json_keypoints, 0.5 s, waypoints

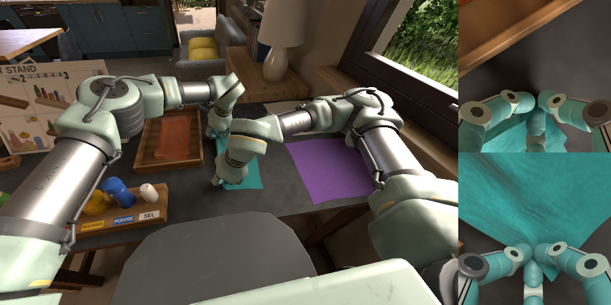R 393 -48 26, 22 20 -95, -97 6 -22, 3, tips 0 -11 147, 8 3 146, -8 3 146. L 608 -51 26, 28 16 -95, 96 -6 27, 4, tips 0 12 147, 8 -4 146, -8 -4 146. Base. Head -10 48. Camera 104 -15 484, 65 -12 -75, -17 -98 0
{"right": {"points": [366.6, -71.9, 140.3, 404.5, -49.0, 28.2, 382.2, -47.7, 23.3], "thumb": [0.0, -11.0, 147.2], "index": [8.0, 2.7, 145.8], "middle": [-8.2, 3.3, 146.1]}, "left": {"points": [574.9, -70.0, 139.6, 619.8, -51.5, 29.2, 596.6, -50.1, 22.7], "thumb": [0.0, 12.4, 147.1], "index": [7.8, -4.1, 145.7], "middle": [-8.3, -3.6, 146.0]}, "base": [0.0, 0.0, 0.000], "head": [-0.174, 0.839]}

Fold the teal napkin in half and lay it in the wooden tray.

{"right": {"points": [367.1, -70.1, 140.6, 403.2, -48.3, 27.8, 383.7, -47.2, 23.5], "thumb": [0.0, -9.4, 146.5], "index": [4.2, 2.5, 144.2], "middle": [-4.2, 2.1, 144.4]}, "left": {"points": [577.0, -69.7, 140.1, 638.1, -51.8, 34.3, 582.4, -48.5, 18.6], "thumb": [0.0, 23.4, 147.1], "index": [23.7, -13.9, 145.9], "middle": [-24.5, -14.6, 146.4]}, "base": [0.0, -0.5, 0.000], "head": [-0.176, 0.839]}
